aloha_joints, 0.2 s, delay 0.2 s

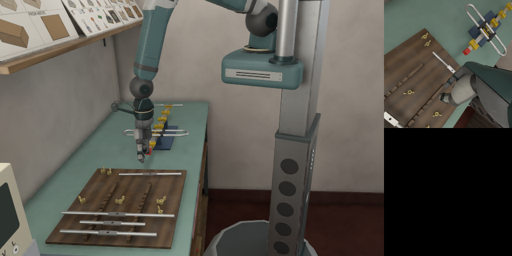R joints -52 57 105 17 117, 337 391 125, -25 55 -80, 34 -72 -60, 8, tips 15 31 124, 16 63 126, 7 44 74. Torso joints 792. Base. Camera -258 1147 623, 43 -82 -39, -89 -46 -3
[-0.905, 1.002, 1.834, 0.300, 2.034, 0.08, 0.015, 0.031, 0.124, 0.016, 0.063, 0.126, 0.007, 0.044, 0.074, 0.792, 0.000, 0.000, 0.000]

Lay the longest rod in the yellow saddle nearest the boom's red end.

[-1.105, 1.136, 1.523, 0.480, 2.271, 0.08, 0.015, 0.031, 0.124, 0.016, 0.063, 0.126, 0.007, 0.044, 0.074, 0.792, 0.000, 0.000, 0.000]
